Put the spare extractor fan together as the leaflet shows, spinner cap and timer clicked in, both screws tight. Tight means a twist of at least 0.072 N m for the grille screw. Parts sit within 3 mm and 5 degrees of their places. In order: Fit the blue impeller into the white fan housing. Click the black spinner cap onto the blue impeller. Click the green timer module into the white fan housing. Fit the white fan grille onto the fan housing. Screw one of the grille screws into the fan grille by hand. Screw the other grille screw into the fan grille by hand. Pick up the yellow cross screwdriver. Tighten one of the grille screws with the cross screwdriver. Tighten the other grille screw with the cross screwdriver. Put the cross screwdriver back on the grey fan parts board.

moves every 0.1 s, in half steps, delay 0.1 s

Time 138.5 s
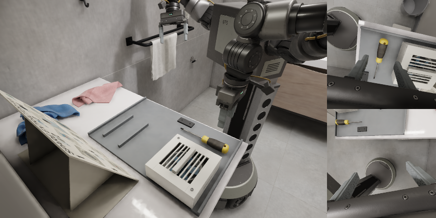C536 R513565478504590457408521535110e492504568 L552596366500600500437500422060e598510329

hold
hold
hold
hold
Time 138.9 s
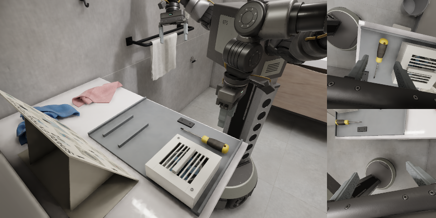C536 R513565478504590457408521535110e493504568 L552596366500600500437500422060e598510329

hold
hold
hold
hold
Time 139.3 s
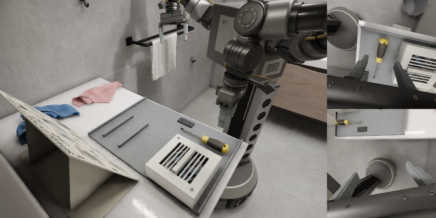C536 R513565478504590457408521535110e493504568 L552596366500600500437500422060e598510329

done
